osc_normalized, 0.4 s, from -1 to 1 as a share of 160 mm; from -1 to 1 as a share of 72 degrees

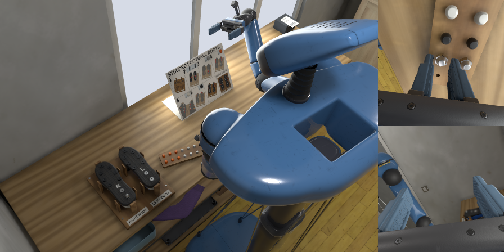R 565 -167 1445, -26 96 13, 93 29 -24, 94. L 428 -68 846, 0 0 -100, 97 -23 0, 25. Base. Camera -356 683 2388, 49 -38 -79, -57 -82 4

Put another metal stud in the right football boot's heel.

[0.000, 0.000, 0.000, 0.000, 0.000, 0.000, -1.00, 0.005, 0.008, -0.082, 0.000, 0.000, 0.000, 0.47, 0.000, 0.000, 0.000]
